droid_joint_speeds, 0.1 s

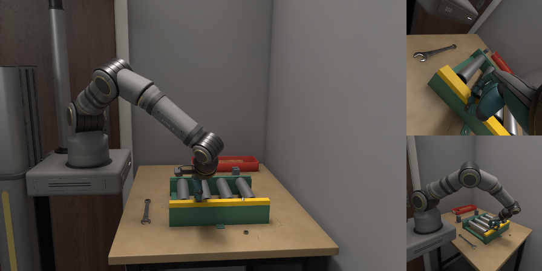R joints 61 54 32 83 3 72 -130, 412 -187 75, 0 0 -100, -6 100 0, 3, tips 15 28 90, 15 48 91, 5 38 53. Torso joints 579. Base. Camera 343 -1092 465, 9 97 -21, 100 -9 1

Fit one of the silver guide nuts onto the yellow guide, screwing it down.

[0.46, -0.50, 0.01, 0.95, 0.84, -1.27, 0.81, 1.00, 0.000, 0.000, 0.000, 0.000, 0.000, 0.000, 0.000, 0.000, 0.000, 0.000, 0.000, 0.000, 0.00]
